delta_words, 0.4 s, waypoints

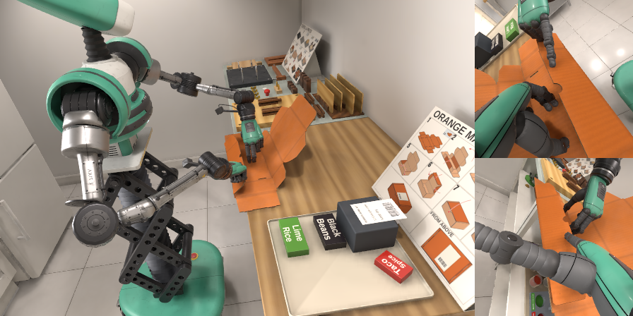R -92 656 842, 5 99 11, 38 -12 92, 76, tips 122 1 31, 23 143 98, 6 40 64, -10 38 59, -21 37 54. L -28 646 1027, -2 99 15, -16 -16 97, 54, tips 15 -13 124, 23 -82 125, 7 -81 126, -10 -41 66, -22 -39 59. Base. Camera 1549, -6 54 84, 99 12 0

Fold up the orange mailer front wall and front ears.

R right 9 down 8 near 3 tipnear 2 cw 1 tipleft 1 open 1t500501499i507505493m500500500r500499500l500500500 L left 3 down 10 away 1 tipaway 1 tipleft 1 open 4t500500500i502492500m500499500r500500500l500500500 B500500500
